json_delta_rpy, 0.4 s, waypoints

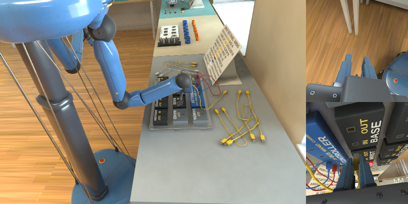R 388 -415 98, 58 33 -74, -50 87 0, 15. L 528 336 180, 41 -38 -83, -77 -63 -10, 25. Base. Camera -520 -898 807, 63 49 -60, 55 -83 -9

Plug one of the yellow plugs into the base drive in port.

{"right": {"position": {"x": -0.4, "y": 0.9, "z": -18.2}, "rotation": {"roll": 0.1, "pitch": 0.5, "yaw": 0.0}, "grip": 0.00}, "left": {"position": {"x": 0.2, "y": 0.1, "z": 0.1}}, "base": {"forward": 0.0, "left": 0.1, "turn_left": 0.0}}
